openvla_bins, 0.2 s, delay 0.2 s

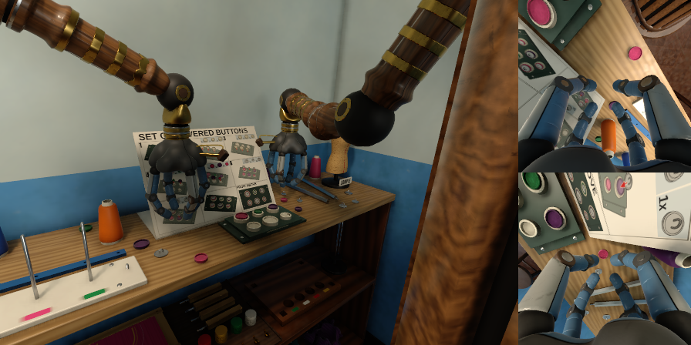R 97 29 992, -4 95 29, 43 -25 87, 36, tips 0 -28 179, 28 0 179, 0 28 179, -28 0 179. L -199 90 689, -4 95 29, 67 24 -70, 49, tips 0 34 179, 34 0 179, 0 -34 179, -34 0 179. Base. Camera 392, 4 -96 -29

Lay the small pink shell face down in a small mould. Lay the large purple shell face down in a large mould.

128 128 128 128 128 128 48 128 128 128 128 128 128 128 128 128 128 128 128 98 134 120 127 151 135 63 128 128 128 128 128 128 128 128 128 128 128 128 128 128 128
